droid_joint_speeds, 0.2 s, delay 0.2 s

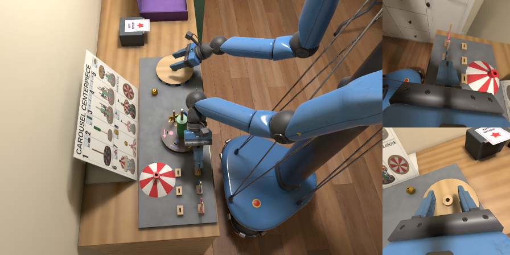R joints 24 -12 86 27 -22 148, 492 -362 82, 80 -18 -58, -22 -98 0, 56. L joints -37 17 58 139 107 125, 433 129 101, 1 79 -62, 100 -1 0, 3. Torso joints 831. Base. Camera 515 499 1090, -6 -46 -88, -100 8 3

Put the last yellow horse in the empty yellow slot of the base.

[0.00, 0.00, 0.00, 0.00, 0.00, 0.00, 0.41, 0.00, -0.07, 0.26, -0.04, 0.15, -0.14, 1.00, 0.000, 0.000, 0.000, 0.00]
